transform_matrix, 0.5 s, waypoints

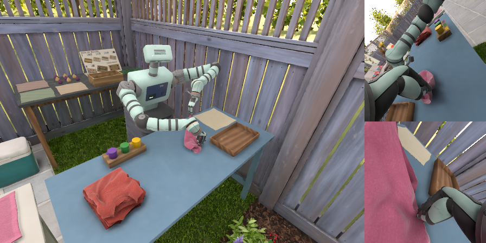R 601 31 21, -1 -3 -100, 22 97 -3, 0, tips 14 31 104, 18 39 104, 2 37 105. L 418 100 142, 0 0 -100, -54 84 0, 0, tips 9 -45 100, 15 -40 103, 2 -46 106. Base. Camera 1219 -703 775, -63 57 -53, 65 76 4
right matrix: -0.975 0.221 -0.012 0.601 0.221 0.975 -0.026 0.031 0.006 -0.028 -1.000 0.021; gripper: 0.000; thumb: 0.014 0.031 0.104; index: 0.018 0.039 0.104; middle: 0.002 0.037 0.105
left matrix: -0.841 -0.542 0.002 0.418 -0.542 0.841 0.000 0.100 -0.002 -0.001 -1.000 0.142; gripper: 0.000; thumb: 0.009 -0.045 0.100; index: 0.015 -0.040 0.103; middle: 0.002 -0.046 0.106
base: 0.000 0.000 0.000

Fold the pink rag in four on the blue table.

right matrix: -0.975 0.221 -0.012 0.607 0.221 0.975 -0.026 0.030 0.006 -0.028 -1.000 0.056; thumb: 0.015 0.054 0.093; index: 0.015 0.023 0.097; middle: 0.005 0.030 0.101
left matrix: -0.841 -0.541 0.003 0.417 -0.541 0.841 0.001 0.100 -0.003 -0.001 -1.000 0.142; thumb: 0.015 -0.056 0.094; index: 0.016 -0.031 0.099; middle: 0.004 -0.037 0.101
